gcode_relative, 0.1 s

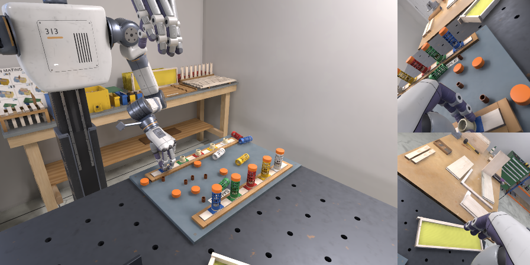R 633 30 1338, 0 0 -100, 100 0 0, 96, tips 15 -12 123, 21 106 124, 4 106 125, -13 107 122, -28 104 102. L 408 161 902, 9 5 -99, -98 -18 -10, 11, tips 16 -33 124, 25 -56 125, 6 -62 126, -11 -43 56, -22 -42 51. Base. Camera 1039 -214 1378, -69 59 -43, 65 76 1

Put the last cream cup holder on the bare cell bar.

T2 G91 G1 X0.0 Y0.0 Z0.0 A0.0 B0.0 C0.0 S17.2
T2 M100 (thumb) -0.3 2.8 0.3
T2 M100 (index) 0.1 -2.6 0.2
T2 M100 (middle) 0.7 -3.0 0.2
